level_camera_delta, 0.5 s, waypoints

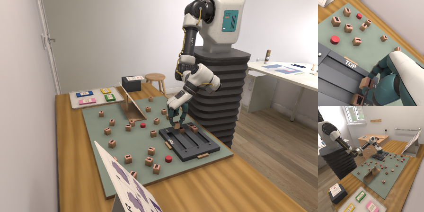R 81 444 755, 0 100 0, -93 0 -37, 9, tips 15 30 124, 15 63 125, 7 45 63, -10 42 56, -22 41 51. Base. Camera 534, 1 44 90, 100 -2 0

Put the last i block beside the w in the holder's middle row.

R536516495500493500491t501514496i502486495m500500500r500500500l501499501 B500500500
